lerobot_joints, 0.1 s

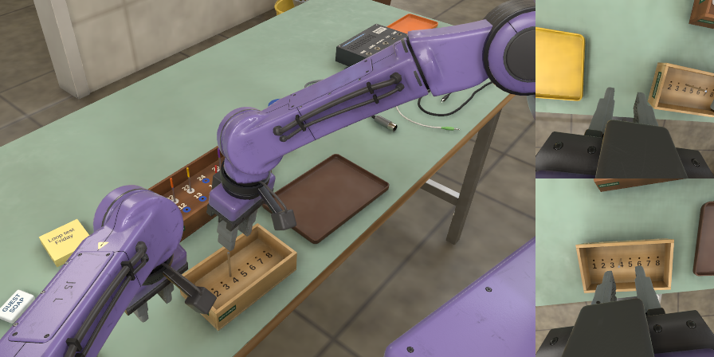R joints 143 -15 43 84 -11 -60 58, 491 90 118, 20 5 -98, 26 -97 1, 30. L joints 149 67 40 128 -57 -85 87, 447 259 125, 27 -4 -96, 15 -98 9, 30. Torso joints 641. Camera -18 389 734, 62 -44 -65, -59 -81 -1
{"right_j1.pos": 143.0, "right_j2.pos": -14.7, "right_j3.pos": 42.8, "right_j4.pos": 83.9, "right_j5.pos": -10.6, "right_j6.pos": -60.1, "right_j7.pos": 57.9, "right_grip.pos": 32, "left_j1.pos": 148.8, "left_j2.pos": 67.5, "left_j3.pos": 40.0, "left_j4.pos": 128.2, "left_j5.pos": -57.1, "left_j6.pos": -85.2, "left_j7.pos": 86.9, "left_grip.pos": 32, "t1.pos": 641.5}

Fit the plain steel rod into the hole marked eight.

{"right_j1.pos": 140.5, "right_j2.pos": -15.3, "right_j3.pos": 43.9, "right_j4.pos": 83.2, "right_j5.pos": -14.0, "right_j6.pos": -59.2, "right_j7.pos": 60.3, "right_grip.pos": 32, "left_j1.pos": 147.9, "left_j2.pos": 67.8, "left_j3.pos": 39.5, "left_j4.pos": 129.2, "left_j5.pos": -59.0, "left_j6.pos": -84.0, "left_j7.pos": 87.3, "left_grip.pos": 32, "t1.pos": 641.6}
